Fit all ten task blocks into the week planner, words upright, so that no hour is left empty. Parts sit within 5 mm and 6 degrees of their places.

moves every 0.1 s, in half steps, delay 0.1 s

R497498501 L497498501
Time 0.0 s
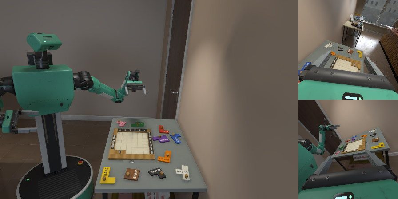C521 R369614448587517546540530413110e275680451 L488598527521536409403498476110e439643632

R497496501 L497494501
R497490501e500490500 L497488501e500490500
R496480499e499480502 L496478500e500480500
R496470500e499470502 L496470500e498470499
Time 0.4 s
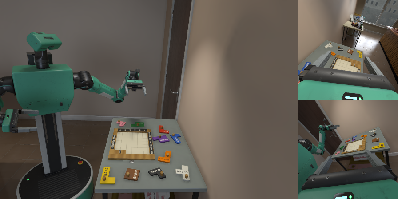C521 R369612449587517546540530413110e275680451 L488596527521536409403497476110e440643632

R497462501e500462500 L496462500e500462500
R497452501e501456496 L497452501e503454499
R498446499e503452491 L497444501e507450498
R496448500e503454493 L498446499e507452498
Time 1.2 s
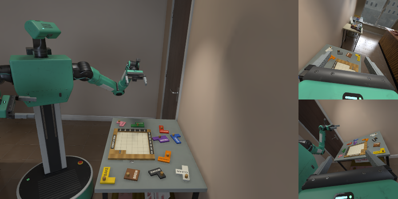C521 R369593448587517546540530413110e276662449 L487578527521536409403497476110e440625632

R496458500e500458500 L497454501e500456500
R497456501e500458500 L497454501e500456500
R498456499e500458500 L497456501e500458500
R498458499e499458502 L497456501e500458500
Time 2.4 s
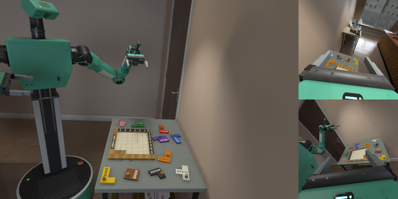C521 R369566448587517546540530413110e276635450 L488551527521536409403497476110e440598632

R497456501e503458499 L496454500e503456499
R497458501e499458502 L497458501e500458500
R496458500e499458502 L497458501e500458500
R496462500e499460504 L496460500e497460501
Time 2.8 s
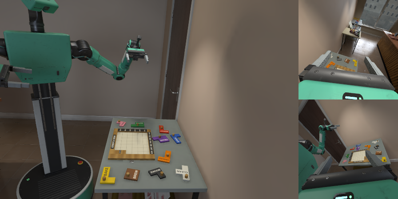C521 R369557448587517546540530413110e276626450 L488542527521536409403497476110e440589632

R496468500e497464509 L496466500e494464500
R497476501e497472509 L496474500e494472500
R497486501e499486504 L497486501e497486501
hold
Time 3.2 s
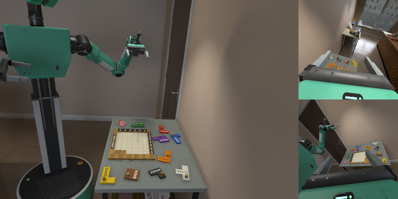C521 R369551449587517546540530413110e275618451 L487536527521536409403497476110e439581632

hold
hold
R496498500
hold
B502499502
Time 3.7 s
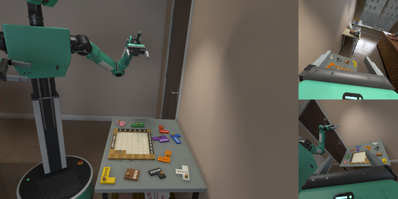C521 R369551448587517546540530413110e275618451 L488536527521536409403497476110e439581632

B510496507
B521491515
B532486523
B542482529
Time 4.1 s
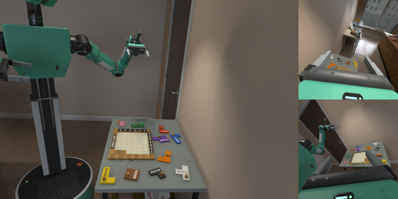C521 R373551445586517548542530414110e278618446 L489535527524535410404497473110e438581630

B550479535
B555477539
B559475542
B561475543
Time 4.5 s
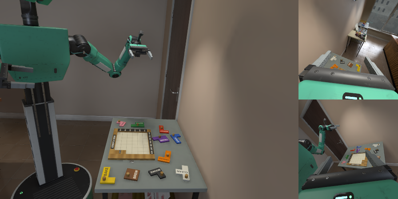C521 R388551426580517557551530420110e292618420 L495535519533536413407498463110e434581620

B561475543
B559476541
B554478538
B547481534
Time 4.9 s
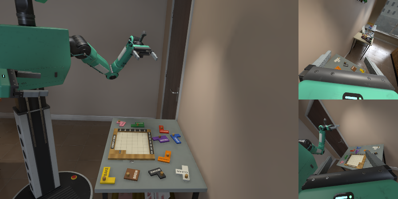C521 R409551407572517567561530427110e314618389 L503536513544536418412498452110e429581605

B538484527
B528487520
B517492513
hold
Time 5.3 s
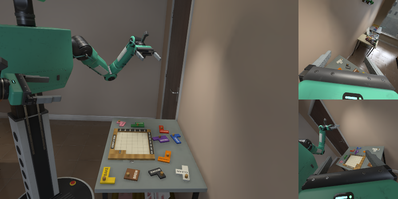C521 R422551398567517572566530431110e331618371 L508536511550536421416498446110e427581595

hold
hold
hold
hold
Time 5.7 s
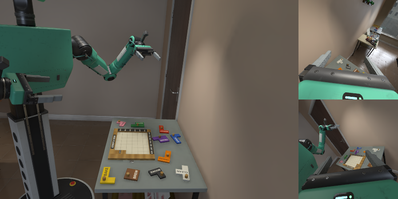C521 R422551399567517572566530432110e333618369 L508535512551535421416497445110e427581595

hold
hold
hold
hold
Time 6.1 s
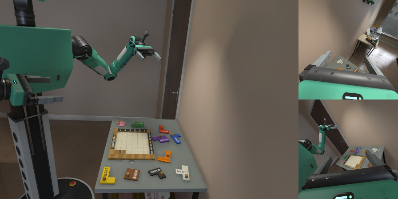C521 R423551398567517572566530432110e333618369 L508536511550536421416498445110e427581595

hold
hold
hold
L495498496497502503500
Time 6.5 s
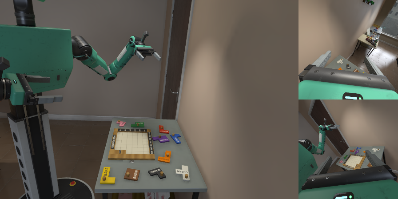C521 R423551398567517572566530432110e333618369 L508536511550536421416497445110e427581595

L492500488491502507500
L490500481484504513500
L488500476478506518500e497508497
L485500471472508524500e493510495
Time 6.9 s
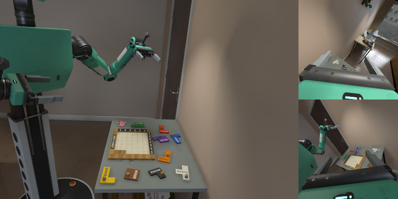C521 R423551398567517572566530432110e333618369 L507536508546532417416487448110e427582594

L483500466465508530500e494512493
L482498461458510538500e495516492
L482496461453512545500e493520489
L484492462449512551500e492522486
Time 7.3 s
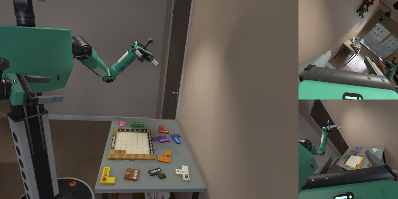C521 R423551398567517572566530432110e333618369 L505536501534518408420454462110e426584593

L487492465444512558500e491524484
L493492467441512566500e489526483
L502490473439514573500e490526481
L512494479435514583500e491528479
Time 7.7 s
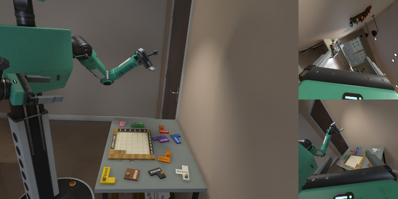C521 R423551398567517572566530432110e333618369 L503535494523491403448415496110e424589590

L523504483432516590500e489530477
L535518487432516596500e488532474
L547534490432518603500e489532472
L554556486431520611500e487532472
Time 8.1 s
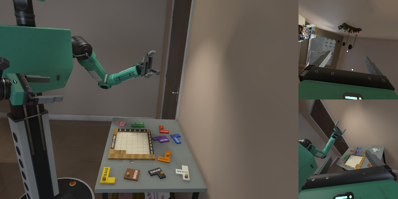C521 R423551398567517572566530432110e333618369 L510538491529460413514412545110e422596585

L561582480431520617500e488532470
L558610470433520622500e487532467
L550640457434522627500e487532465
L534670438435524634500
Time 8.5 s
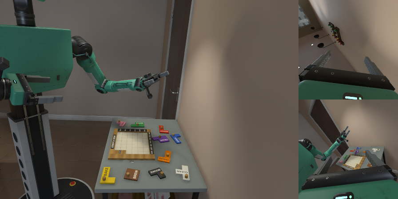C521 R423551398567517572566530432110e333618369 L523558485556457429573486567110e419603578

L513704409437524645500
L482726376443522652500
L449728351457520648500
L426704344478518633500e534534432
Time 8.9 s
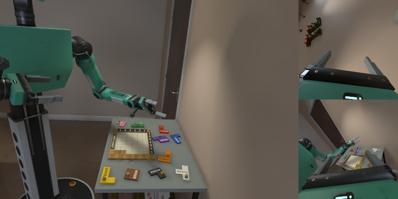C521 R423551398567517572566530431110e333618369 L524603464572498430541583539110e417611568

L416672353496514614500e551526432
L414642370511510596500e560522426
L414618387522508583500e565516422
L420596406530506569500e570508421
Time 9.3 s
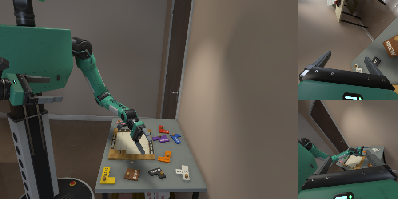C521 R423551398567517572566530432110e333618369 L507639433548546425471589536110e425618552

L425582425537502561500e572502422
L429568446542498552500e570496421
L435554463546494543500e565490424
L444542479548492533500e561486427
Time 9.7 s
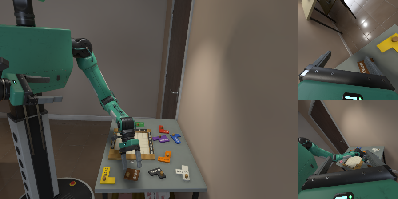C521 R423551398567517572566530432110e333618369 L491656418521579443438556555110e438619536

L454530491548490526500e556484429
L463518503548488520500e553482432
L472508511547486511500e549478437
L481500516545484504500e545476442
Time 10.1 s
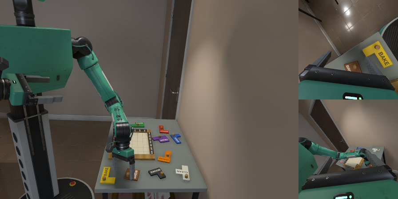C521 R422551398567517572566530432110e333618369 L482662417509596475425523562110e450616521

L490492522542484501500e542474445
L497486525539484498500e536476449
L502482524536484494500e532476454
L503480520531486492500e528478459
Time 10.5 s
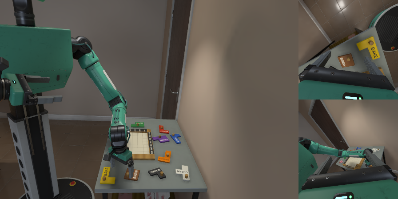C521 R422551398567517572566530432110e333618369 L481660421510599506418505557110e459611510

L506478519527488491500e523478466
L506480517522490491500e519482471
L505482515518492492500e515484476
L504484512514492492500e511488481
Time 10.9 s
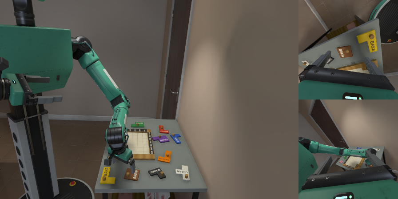C521 R422551398567517572566530432110e333618369 L482656424515596525413500550110e464606503

L504488508510494495500e507490486
L500494504
hold
hold
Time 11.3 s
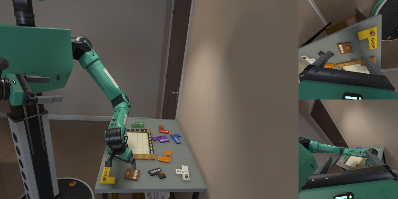C521 R422551398567517572566530432110e333618369 L483655425516593532412500547110e465605501

L499498502
hold
hold
L499496504
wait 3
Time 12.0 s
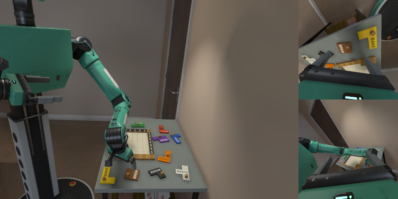C521 R422551398567517572566530432110e333618369 L483654426516593532412500547110e465605501

L500506504501500498460
L502516507501500498460
L507532511500500500460
L509546516500500500460
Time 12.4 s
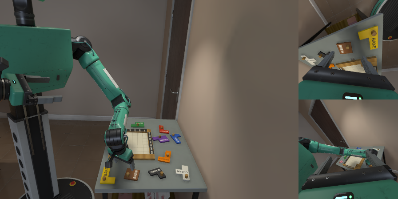C521 R422551398567517572566530432110e333618369 L483657426517593532412500547078e465605501

L512554519498500499472
L510552519
L510538514
L505524510
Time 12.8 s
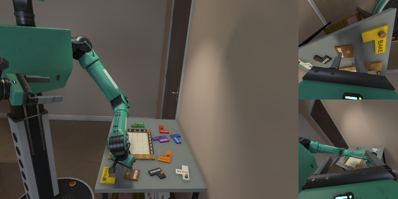C521 R422551398567517572566530432110e333618369 L486668430517593531412500547042e463607504

Le504498500
hold
hold
hold
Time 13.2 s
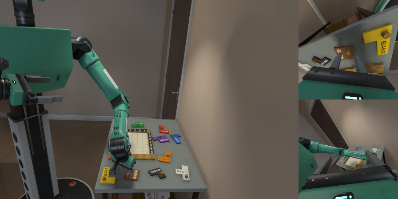C521 R422551398567517572566530432110e333618369 L486670431517593531412500547042e463607505

hold
L499502502
L501506503
L500514504
L502522507
L504522508
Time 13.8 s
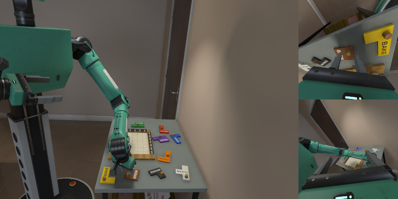C521 R422551398567517572566530432110e333618369 L486671431517593531412501547042e463607505

L504516506500500500500
L500508504502500501460
L499502502500500500460
L499498502500500500470
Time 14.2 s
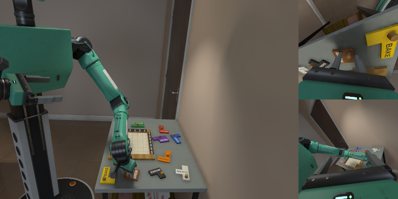C521 R422551398567517572566530432110e333618369 L487675432517593532412500547030e462608505

L499498502
L499492502
L500480500
L499462502
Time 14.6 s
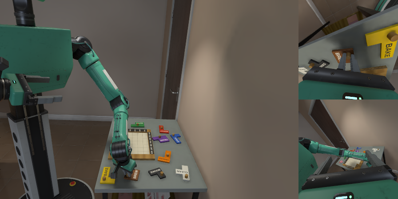C521 R422551398567517572566530432110e333618369 L487675432517593532412500547015e462608505

L499446504500502500500
L501448509500506500500
L504466518500514500500
L506484530500522500500
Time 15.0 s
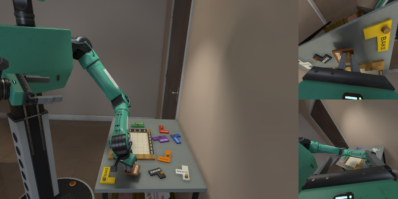C521 R422551398567517572566530432110e333618369 L487666433517593531413500549014e464606507

L509494540500530500500
L510498547500536500500
L511498551500538500500
L511498551500540500500
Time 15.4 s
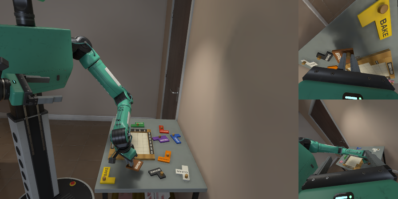C521 R422551398567517572566530432110e333618369 L489664440524593527425500566014e467604517

L509500550500540500500
L510500548500538500500
L510498548500538500500
L510498548500538500500
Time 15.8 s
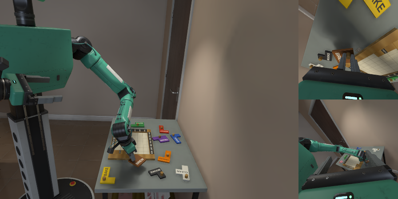C521 R422551398567517572566530432110e333618369 L492664451531593519447500585014e470599532

L510500548500538500500
L510500548500538500500
L509498550500540500500
L507498550500540500500
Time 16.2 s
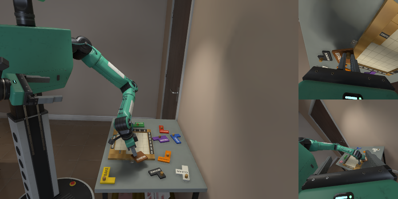C521 R423551398567517572566530432110e333618369 L494664461535593510473500596014e472592546

L508498548500540500500
L508498548500540500500
L507498550500538500500
L508498548500538500500
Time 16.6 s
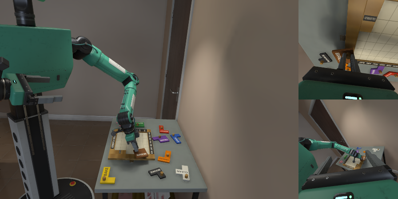C521 R423551398567517572566530432110e333618369 L496664471536593499503499600014e473582559

L506498547499540502500
L506498547499540502500
L508498548498538499500
L506498547498538499500
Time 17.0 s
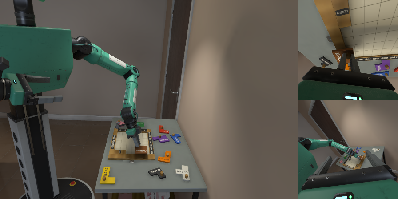C521 R423551398567517572566530432110e333618369 L498664481534594489532500595014e473571570

L505498549500538500500
L505498549500538500500
L506496547500538500500
L505498549500540500500
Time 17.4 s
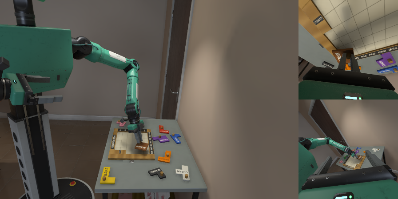C521 R423551398567517572566530432110e333618369 L500664491529593480557500582014e471561578

L506498547498540499500
L503498548498540499500
L503496548501538498500
L505496549501540498500
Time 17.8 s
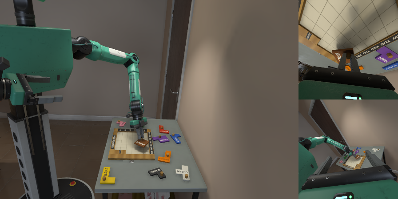C521 R423551398567517572566530432110e333618369 L501664502522593472578500562014e470551583

L505498549500540500500
L505498551500540500500
L505498551500540500500
L503498550500540500500
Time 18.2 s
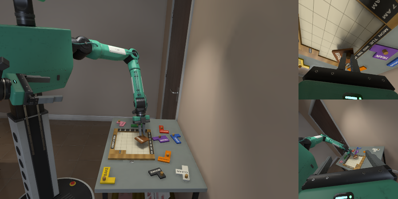C521 R423551398567517572566530432110e333618369 L503664512513593467593500537015e469544586

L503498550500540500500
L503496550501540498500
L505496551499540497500
L503498548498540499500
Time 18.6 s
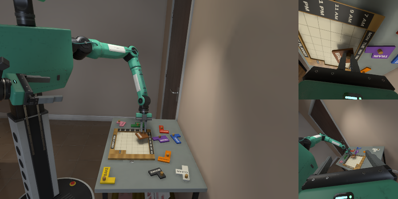C521 R423551398567517572566530432110e333618369 L504664523504594465600500509015e468540588

L501498548500540500500
L504498542500534500500
L502502535500528500500
L500510523500518500500
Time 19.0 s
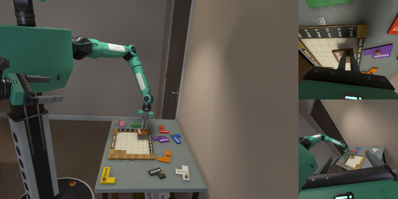C521 R423551398567517572566530432110e333618369 L505664533494593465598500482015e467538589

L498518512501510498500
L497522503
L498518499
L498510499500500500500
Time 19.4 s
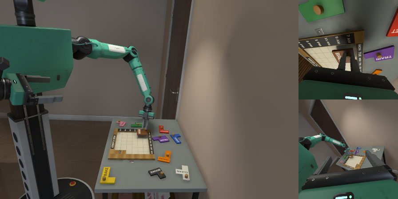C521 R423551398567517572566530432110e333618369 L505668537491593465596499473014e467541588

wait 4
L498498499
hold
hold
hold
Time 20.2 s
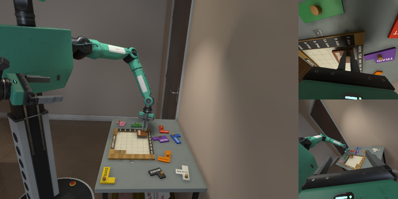C521 R423551398567517572566530432110e333618369 L506670537491593466596499473014e468542588

L498498499
L503500499498502499500
L505504498499504497500
L503506499
L500508500
L497506501
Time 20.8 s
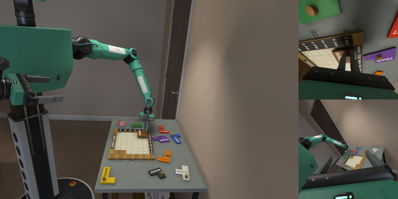C521 R423551398567517572566530432110e333618369 L507671536491593465596498471015e468544587

L499504502
L502504505
L502504505
L500504504
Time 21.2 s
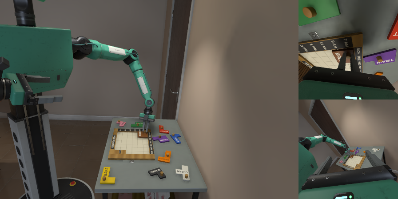C521 R423551398567517572566530432110e333618369 L507673537491593465596498471015e468545587

L501502503500500500511
L499500502
hold
hold
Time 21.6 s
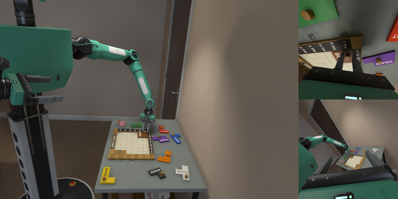C521 R423551398567517572566530432110e333618369 L508674538491593465596499471026e469546586

hold
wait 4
L497496497
hold
L498498499
